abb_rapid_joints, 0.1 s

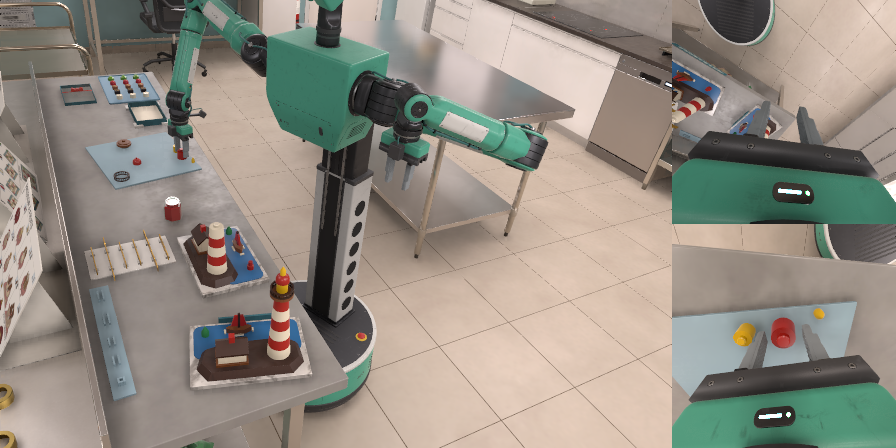R joints 41 109 -105 119 -113 29 -149, 161 -584 37, 0 1 -100, 17 98 1, 52. L joints 106 100 -78 134 -71 111 -143, 306 449 411, 0 -2 -100, 1 100 -2, 40. Torso joints 809. Base. Camera 1384 1017 1085, -68 -47 -56, -62 78 10
T_ROB_R: MoveAbsJ [41.0,109.5,-105.3,119.4,-113.5,28.8,-149.0], vmax, fine, tool0;
T_ROB_R: g_MoveTo 52.2;
T_ROB_L: MoveAbsJ [105.7,99.8,-78.0,134.2,-70.9,110.7,-142.6], vmax, fine, tool0;
T_ROB_L: g_MoveTo 39.9;
Set_torso [808.7];
Set_base [0.0,0.0,0.0];

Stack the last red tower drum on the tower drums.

T_ROB_R: MoveAbsJ [41.0,108.5,-106.0,118.8,-114.8,28.2,-147.7], vmax, fine, tool0;
